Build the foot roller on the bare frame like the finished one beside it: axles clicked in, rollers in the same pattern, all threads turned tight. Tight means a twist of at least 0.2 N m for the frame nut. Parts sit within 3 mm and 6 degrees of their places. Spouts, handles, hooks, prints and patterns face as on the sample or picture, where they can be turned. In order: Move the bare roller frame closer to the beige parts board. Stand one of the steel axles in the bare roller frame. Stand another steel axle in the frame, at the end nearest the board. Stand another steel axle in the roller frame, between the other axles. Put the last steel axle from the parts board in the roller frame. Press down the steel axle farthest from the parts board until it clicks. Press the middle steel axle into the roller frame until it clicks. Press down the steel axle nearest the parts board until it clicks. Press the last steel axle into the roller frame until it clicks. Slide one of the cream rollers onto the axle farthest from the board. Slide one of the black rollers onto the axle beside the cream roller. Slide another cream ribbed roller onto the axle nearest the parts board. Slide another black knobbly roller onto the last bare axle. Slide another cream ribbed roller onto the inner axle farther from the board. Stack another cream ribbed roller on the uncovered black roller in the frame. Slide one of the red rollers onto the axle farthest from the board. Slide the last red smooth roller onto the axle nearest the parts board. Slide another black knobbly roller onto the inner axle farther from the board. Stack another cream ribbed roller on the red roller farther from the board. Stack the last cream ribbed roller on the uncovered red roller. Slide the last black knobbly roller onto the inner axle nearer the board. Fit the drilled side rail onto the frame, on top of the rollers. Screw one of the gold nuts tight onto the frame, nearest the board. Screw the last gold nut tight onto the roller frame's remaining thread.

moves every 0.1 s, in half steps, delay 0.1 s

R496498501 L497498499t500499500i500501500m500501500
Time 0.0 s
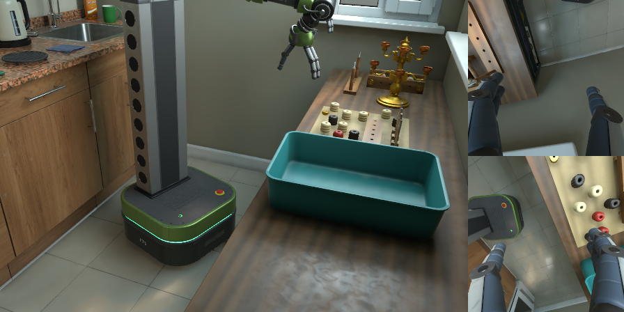C528 R563601608500600500577500436126t500425646i512574647m488574647e494522613 L609595786500600500423500564126t500575645i512426647m488426647e544538737

R489506498 Lt500491500i500509500m500509500
R479518497499502498500 Lt500488500i500512500m500512500
R458542492499504496500 Lt500489500i500511500m500511500
R433566490499506496500 Lt500489500i500511500m500511500
R409580486498508494500 Lt500489500i500511500m500511500
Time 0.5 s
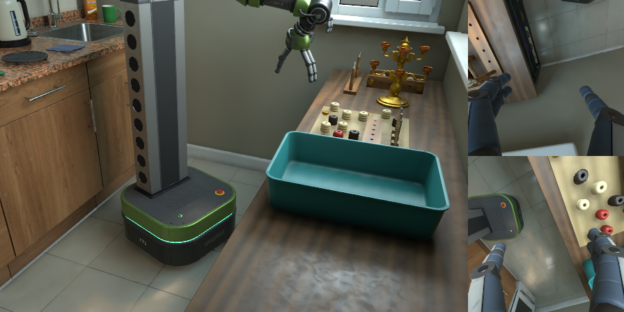C528 R559605608501600500576499435126t500425646i512574647m488574647e491525614 L609595786500600500423500564107t500563646i512439647m488439647e544538737

R393584488498508494500 Lt500489500i500511500m500511500
R382580490498508494500 Lt500489500i500511500m500511500
R376574491498508494500 Lt500496500i500503500m500503500
R370566496498510494500 Lt500483499i500513500m500513500
R366558501498510494500 Lt500498500i500502500m500502500
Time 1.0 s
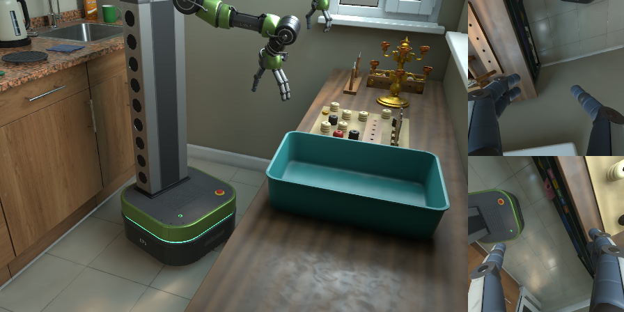C528 R536623606505600498572495431126t500425646i512574647m488574647e468544616 L609595786500600500423500564080t500549646i512452647m488452647e544537737

R362548506498510494500 Lt500485498i500513499m500513499
R361538509499510496500 Lt500505500i500498500m500498500
R358528511499510496500 Li500497500m500497500
R357518514498512497500
R356510519498512497500
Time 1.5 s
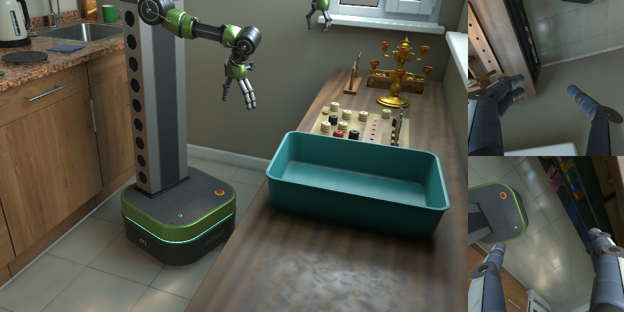C528 R507632608509600497567492426126t500425646i512574647m488574647e437555623 L609595786500600500423500564071t500544646i512457647m488457647e544537738

R357502524499512498500
R358494525499512498500
R359488527499512498500
R360482531500514500500
R362476535501514502500
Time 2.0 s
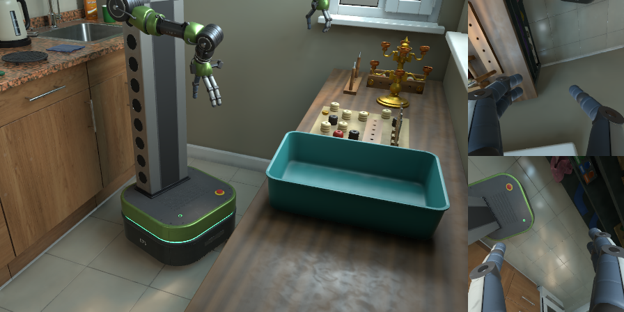C528 R477631613510599495559490420126t500425646i512574647m488574647e408555634 L609595786500600500423500564074t500546646i512455647m488455647e544537738

R364470541501516502500
R368468543501516504500
R371468548502518506500
R376470549503520508500
R394478547503518508500
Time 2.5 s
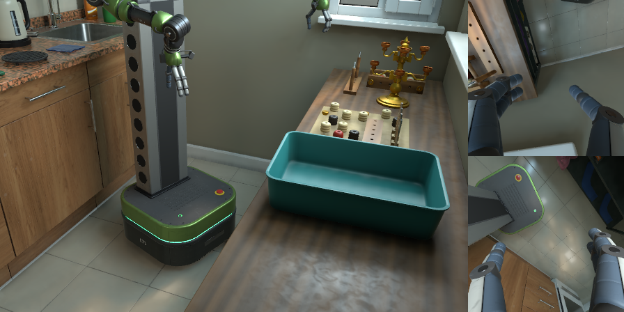C528 R449625623507600495549492413126t500425646i512574647m488574647e384545649 L609595786500600500423500564074t500546646i512455647m488455647e544537738

R419486537504514507500
R451494523503510505500
hold
hold
hold
